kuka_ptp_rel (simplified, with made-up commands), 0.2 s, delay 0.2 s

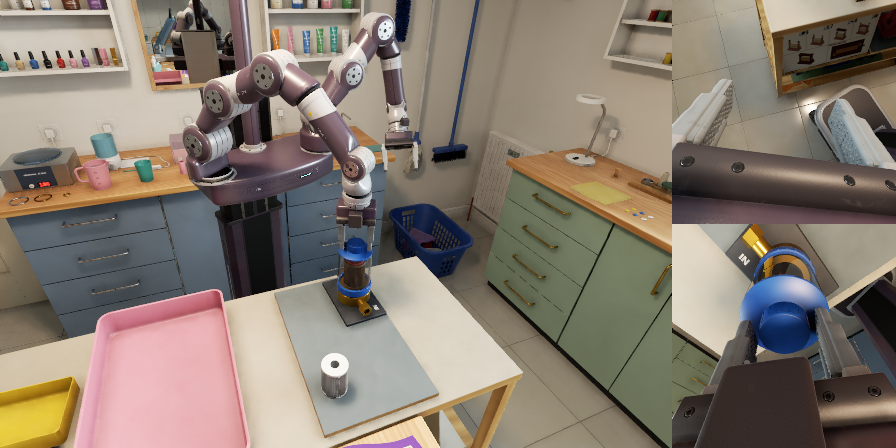R joints -24 37 15 84 2 43 69, 474 7 1087, 0 3 -100, -71 -70 -2, 59. L joints 79 37 -8 136 53 47 10, 237 414 1109, 54 -35 -77, -64 -76 -10, 94. Torso joints 861. Base. Camera 1068 -531 1654, -66 53 -54, 61 79 1

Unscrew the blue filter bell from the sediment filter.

R: PTP_REL {A1 0.02, A2 0.02, A3 -0.03, A4 -0.03, A5 -0.07, A6 0.14, A7 0.23}
R: GRIP(13.7)
L: PTP_REL {A1 -0.01, A2 0.04, A3 -0.01, A4 -0.06, A5 -0.01, A6 0.01, A7 0.04}
